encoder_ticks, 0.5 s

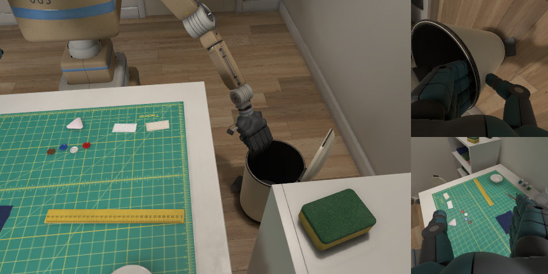R joints 54 32 111 71 -95 84, 604 -74 1031, 42 71 -57, 86 -52 -1, 156, tips 0 -96 181, 43 93 184, 14 93 184, -14 93 184, -43 93 184. L joints -5 37 47 55 -21 -3, 298 680 322, 38 25 -89, -74 -50 -46, 11, tips 0 26 179, 43 -10 183, 14 -10 183, -14 -10 183, -43 -10 183. Torso joints 332. Camera 1144 380 1423, -65 6 -76, 10 100 -1
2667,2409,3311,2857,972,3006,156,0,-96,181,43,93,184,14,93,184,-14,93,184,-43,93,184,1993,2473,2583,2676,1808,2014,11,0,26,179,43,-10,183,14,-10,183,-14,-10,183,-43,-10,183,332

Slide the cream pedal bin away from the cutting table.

2666,2410,3311,2858,973,3006,156,0,-96,181,43,93,184,14,93,184,-14,93,184,-43,93,184,1981,2477,2607,2657,1801,2041,0,0,7,172,43,-3,180,14,-3,180,-14,-3,180,-43,-3,180,333
